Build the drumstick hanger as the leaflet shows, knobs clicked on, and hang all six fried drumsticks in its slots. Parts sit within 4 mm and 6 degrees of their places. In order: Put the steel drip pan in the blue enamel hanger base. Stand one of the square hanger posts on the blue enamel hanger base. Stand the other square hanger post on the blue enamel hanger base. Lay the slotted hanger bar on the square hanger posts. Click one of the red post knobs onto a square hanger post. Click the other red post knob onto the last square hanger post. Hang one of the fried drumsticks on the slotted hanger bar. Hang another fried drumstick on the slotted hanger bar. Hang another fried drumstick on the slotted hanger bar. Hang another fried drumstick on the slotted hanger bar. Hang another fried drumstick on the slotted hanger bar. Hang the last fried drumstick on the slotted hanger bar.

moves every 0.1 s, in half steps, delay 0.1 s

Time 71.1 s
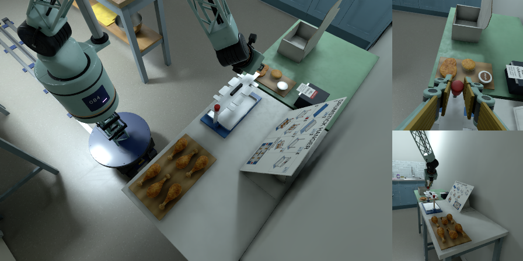C562 R569684434547571552574500433024e462529409

hold
hold
R500504500500498500500
R498508499
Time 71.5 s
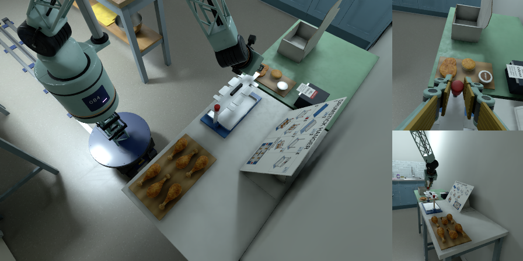C562 R569685434547571552574500433024e462529409

R498512499499498498500
R498512501
R500512500
R500510500
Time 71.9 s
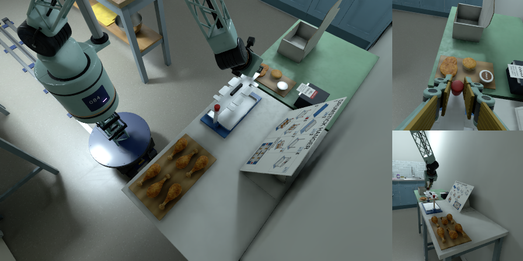C562 R569687434547571553575499434024e464531408

R500506500
hold
hold
hold
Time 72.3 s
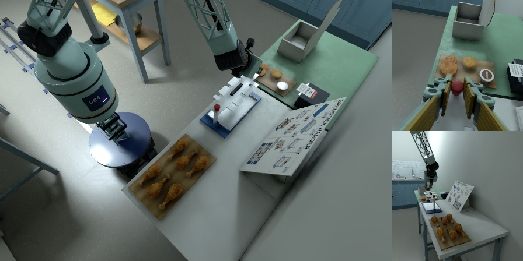C562 R569688434547571552575499434024e464531408

R500506500
R500512500
R500514500
R500512500
R500510500
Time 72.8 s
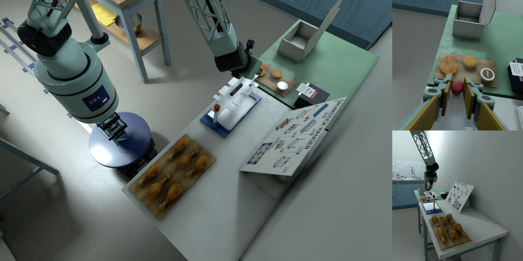C562 R569690434547571553575499434024e465533408

R500512500
R500514500
R502514499498500501500
hold
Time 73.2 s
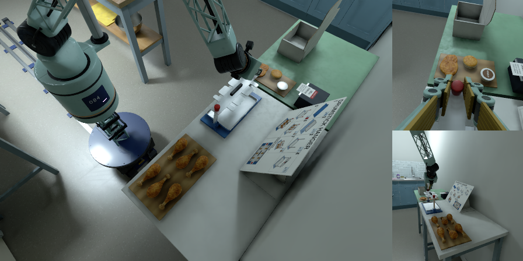C562 R569691434548570553575499434024e466533407

hold
R500508500
R501504502
R501500502
R500496500
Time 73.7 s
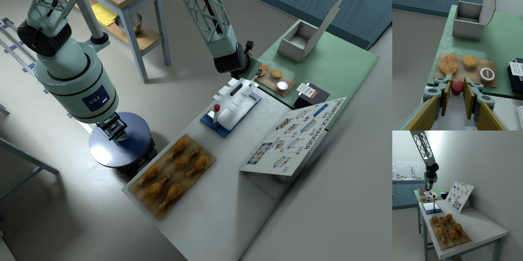C562 R569691434547571553575498434024e466533408

R500496500
hold
R500498500
R500500500
